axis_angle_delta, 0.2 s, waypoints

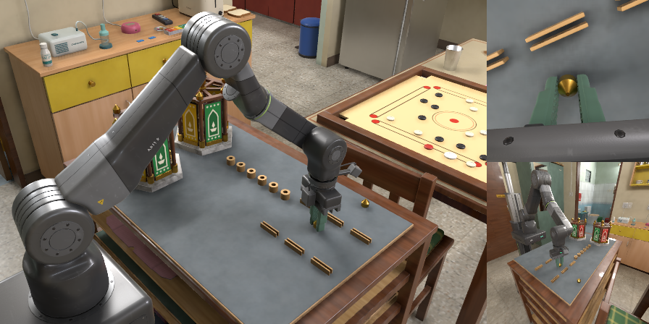R 633 -162 30, 0 0 -100, -32 -95 0, 19. Base. Camera -136 -717 830, 57 61 -55, 74 -68 0

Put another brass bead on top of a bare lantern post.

position: -0.6 1.4 2.0; gripper: 0.0
base: 0.0 0.0 0.0
